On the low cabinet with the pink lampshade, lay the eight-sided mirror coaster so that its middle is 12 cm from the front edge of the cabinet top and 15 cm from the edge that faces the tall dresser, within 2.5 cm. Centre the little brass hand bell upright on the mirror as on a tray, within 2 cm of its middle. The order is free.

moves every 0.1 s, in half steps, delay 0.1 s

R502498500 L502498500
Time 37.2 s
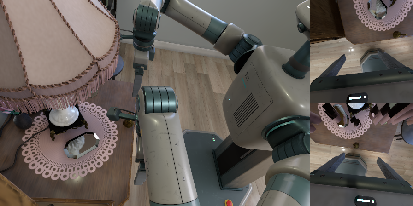C549 R501635389500600500500500600128e517581471 L509638311500600500499500600128e533583230

R500510490498494504500 L506498486
R497526474498486508494 L513498460
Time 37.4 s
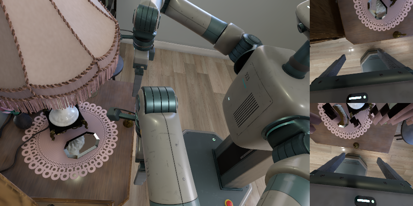C549 R501635389500600500499500600128e517581471 L509638310500600500499500600128e533583230

R493550454495476516500 L524498429
R488566436493468520500 L533498403
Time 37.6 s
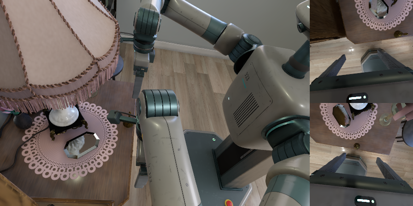C549 R501639386496600499493501600122e516583469 L510638306500600500499500600128e537584226

R486578424491464524500 L535498391
R487584416489460526492 L535498395
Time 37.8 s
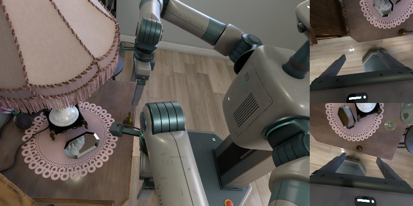C549 R499645380490599496483502598122e514587466 L513638296500600500499500600128e545585219

R487588414489460528500 L531498411
R485588411487458528500 L524498431
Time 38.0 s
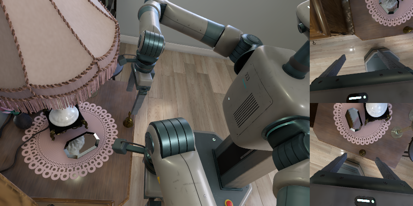C549 R498652372484598492471503596114e512593462 L516638288500600501499499600128e552587213

R481588413489458528500 L518498453
R477586415489458526492e489568464
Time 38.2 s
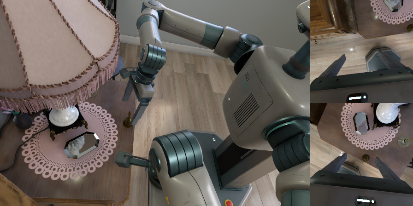C549 R496660365477596486460504591114e510599459 L517638283500600501500499600128e557588210

R469578419489458528500e493564470
R458568425487458528500e497554476
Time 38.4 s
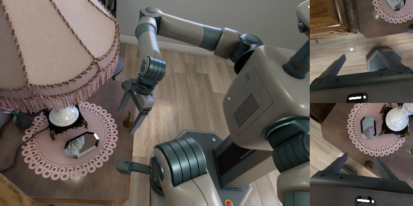C549 R494667358473594481449503586106e510604456 L518638282500600500499500600128e558587209

R438562434489466524500e499554478
R414554441494478514500e495542468
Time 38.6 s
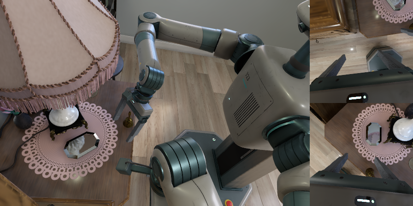C549 R490673352468591474439501579106e509608454 L518638282500600500499500600128e558588209

R389542452496490508500e493530462
R373532464e491518458
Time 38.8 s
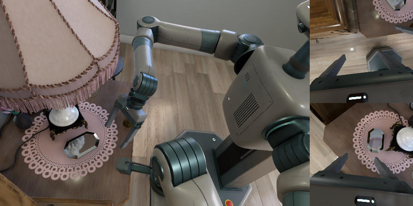C549 R482677347468590472435500576106e509611450 L518638282500600500499500600128e558588209

R369522474e491512458
R375520478e490508450
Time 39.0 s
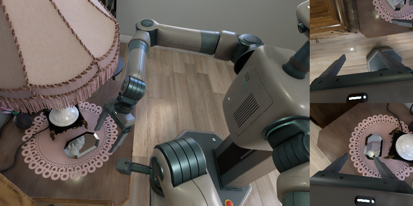C549 R471679344467590472435500576106e508612447 L518638282500600500499500600128e558588209

R397520481
R418520483
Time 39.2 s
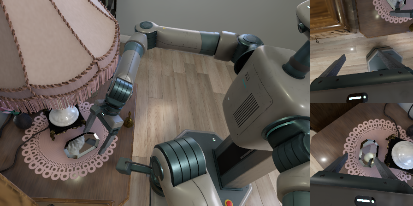C549 R461682342467590472435500576106e507612443 L518638282500600500499500600128e558588209

R448514488
R472506495
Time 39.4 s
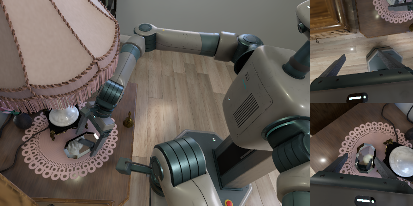C549 R456683341467590472435500576106e507613440 L518638282500600500499500600128e558588209

hold
hold
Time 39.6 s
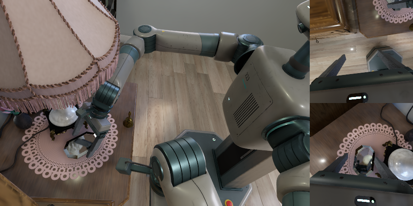C549 R454684341467590471435500576106e507614439 L518638282500600500499500600128e558588209

hold
hold
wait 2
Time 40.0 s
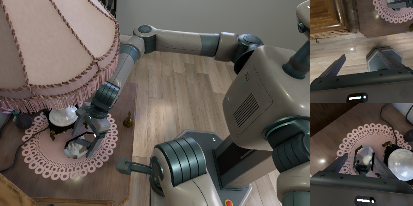C549 R454683341467590471436500576106e507614439 L518638282500600500499500600128e558588209

R502496502 L502496502
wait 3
R500498502
R490506500 L502498502
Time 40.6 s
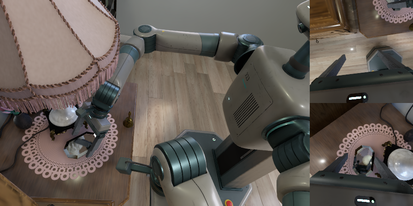C549 R454683341467590471436500576106e507614439 L518638282500600500499500600128e558588209

R480516499
R476526497502500500500
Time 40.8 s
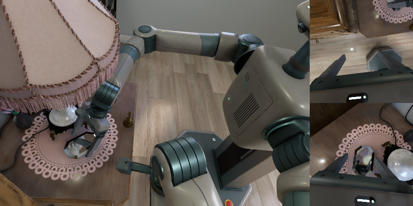C549 R453684341467590471435500576106e507614439 L518638282500600500499500600128e558588209

R478530499 L502498502
R486528500
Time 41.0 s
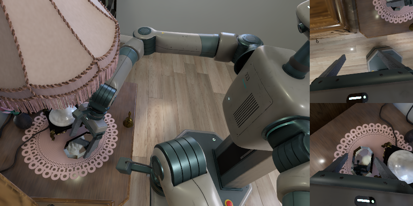C549 R451687340467590472435500576106e507616437 L518638282500600500499500600128e558588209

R494526500
hold
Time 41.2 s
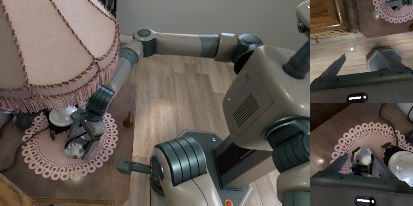C549 R450690340467590472436500576106e507617436 L518638282500600500499500600128e558588209

hold
R502506502
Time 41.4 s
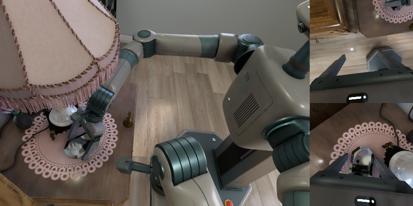C549 R450690340467590472436500576106e507618436 L518638282500600500499500600128e558587209

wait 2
R502506502500500500490
R502506502500500500490
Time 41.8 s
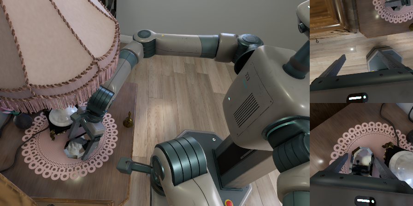C549 R450690340467590472435500576102e507618436 L518638282500600500499500600128e558588209

R502506502500500500490
R502506502500500500490
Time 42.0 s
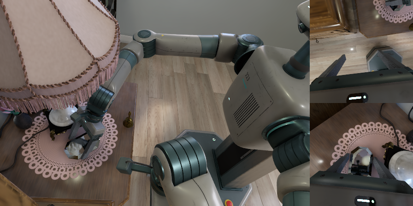C549 R450690340466590472436500576091e507618436 L518638282500600500499500600128e558588209

R502506500500500500490
R502506500500500500490
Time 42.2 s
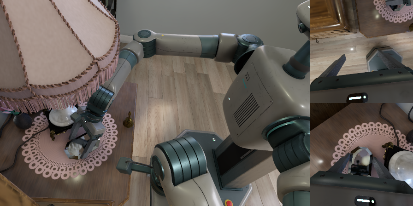C549 R450690340466590472435500576091e507618436 L518638282500600500499500600128e558588209

R506498498500500500490
R510482492
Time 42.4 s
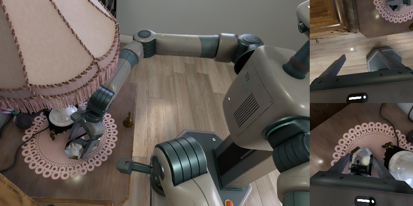C549 R450690340466590472436500576091e507618436 L518638282500600500499500600128e558588209

R525470475
R546460451
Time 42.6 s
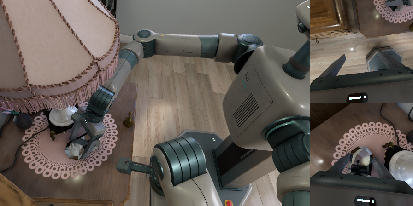C549 R451689339466590472435500576091e507617436 L518638282500600500499500600128e558588209

R564466432e491480454
R579478418
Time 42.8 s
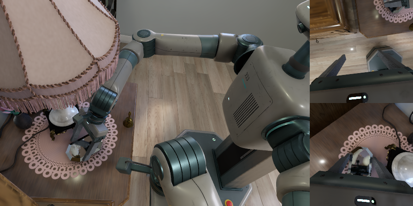C549 R456685334466590472436500576091e506616433 L518638282500600500499500600128e558588209

R579492418
R574502422
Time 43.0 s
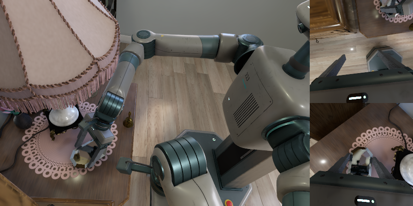C549 R462685327466590472436500576091e506615428 L518638282500600500499500600128e558588209

R562512438
R548518451
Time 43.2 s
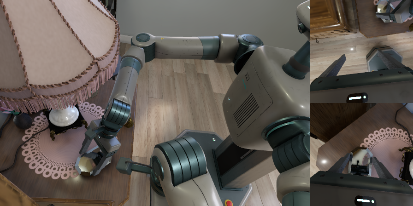C549 R468685320466590472436500576091e506616423 L518638282500600500499500600128e558588210

R531518471
R518512485
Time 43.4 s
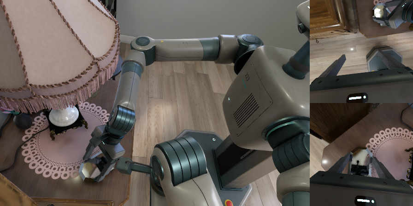C549 R471687317466590472436500577091e506618420 L518638282500600500499500600128e558588210

hold
hold
